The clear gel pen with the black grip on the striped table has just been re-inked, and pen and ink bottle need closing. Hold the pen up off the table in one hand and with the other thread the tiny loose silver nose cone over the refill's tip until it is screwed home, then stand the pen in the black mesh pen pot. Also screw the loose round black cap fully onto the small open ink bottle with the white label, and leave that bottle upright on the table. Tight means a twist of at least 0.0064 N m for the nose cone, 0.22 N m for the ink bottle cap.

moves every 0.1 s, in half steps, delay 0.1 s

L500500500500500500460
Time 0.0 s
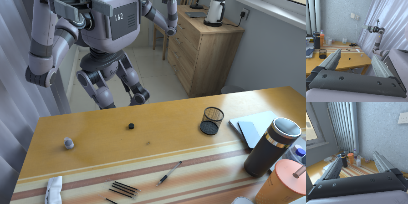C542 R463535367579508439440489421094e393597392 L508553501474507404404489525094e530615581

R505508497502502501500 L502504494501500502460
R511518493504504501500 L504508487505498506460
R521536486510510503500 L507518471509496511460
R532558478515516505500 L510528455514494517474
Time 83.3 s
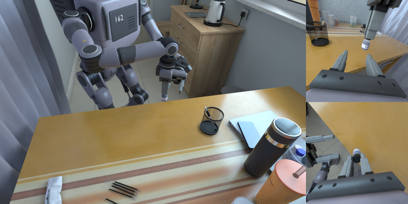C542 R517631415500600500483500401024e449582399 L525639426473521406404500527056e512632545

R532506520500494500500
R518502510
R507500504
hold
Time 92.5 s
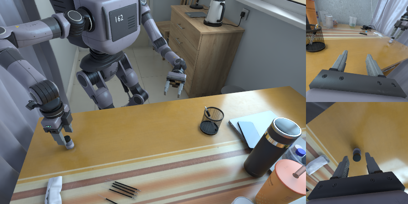C542 R418641353500600499506501600050e364568398 L522638417473521406404500528057e511629536

R518446501488500498500
R531442501480500498500
R541442502473500498500
R548444502470500497500
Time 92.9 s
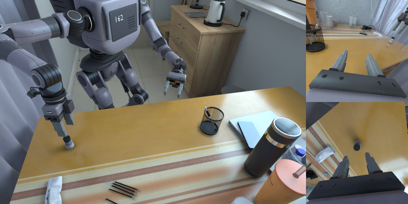C542 R424628353502599485506515599050e363567400 L522638417473521406404500528057e511629536

R545454503471500498500
R535464502476500497500
R523478501484500497500
R513488500
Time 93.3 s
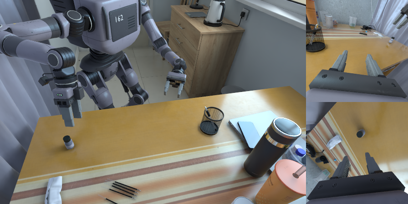C542 R432620354503594467507533594050e363567399 L522638417473521406404500528057e511629536

R504496499498500499500
R500500500
hold
hold
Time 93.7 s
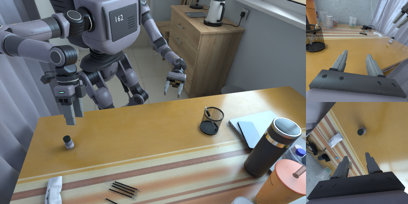C542 R433619354504594466507534594050e364567399 L522638417473521406404500528057e511629536

R500500500
hold
hold
hold
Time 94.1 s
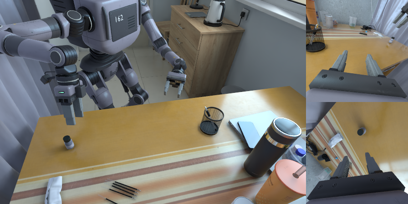C542 R433619354504594466507533594050e364567399 L522638417473521406404500528057e511629536

hold
hold
hold
hold
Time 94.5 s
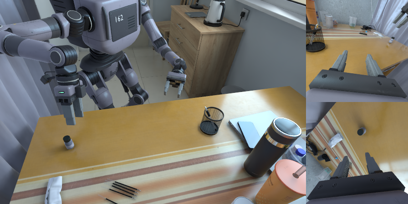C542 R433619354504594466507533594050e364567399 L522638417473521406404500528057e511629536

done
